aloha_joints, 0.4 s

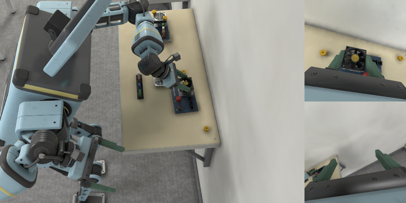R joints 115 132 -35 144 105 -65 -137, 289 -451 341, 85 -15 -51, -25 -96 -13, 110. L joints 112 22 -91 112 -143 91 92, 566 47 68, 72 3 -69, 4 -100 0, 59. Torso joints 385. Base. Camera 386 -881 1272, 2 57 -82, 100 -8 -3
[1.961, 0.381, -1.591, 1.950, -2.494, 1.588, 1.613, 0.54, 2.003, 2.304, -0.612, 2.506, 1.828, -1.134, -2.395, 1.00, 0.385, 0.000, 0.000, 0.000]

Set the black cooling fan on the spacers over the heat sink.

[1.956, 0.379, -1.594, 1.946, -2.499, 1.588, 1.615, 0.44, 2.003, 2.304, -0.612, 2.506, 1.827, -1.134, -2.395, 1.00, 0.385, 0.000, 0.000, 0.000]
